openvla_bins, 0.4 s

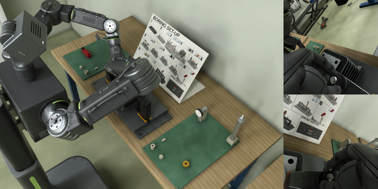R -18 -22 1328, -1 65 76, 99 -7 7, 14, tips 13 25 104, 20 50 105, 4 54 105, -9 35 47, -18 35 42. L -130 -135 1424, 0 66 75, -24 -73 64, 14, tips 13 -26 104, 20 -55 105, 5 -52 104, -9 -35 47, -18 -35 43. Base. Camera 1162, 0 -65 -76

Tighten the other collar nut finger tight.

128 129 128 128 118 116 55 126 112 133 129 137 131 128 139 132 128 127 128 128 128 128 127 128 128 127 117 117 57 128 145 134 129 117 131 128 121 131 128 129 128 128 128 128 128 128 128
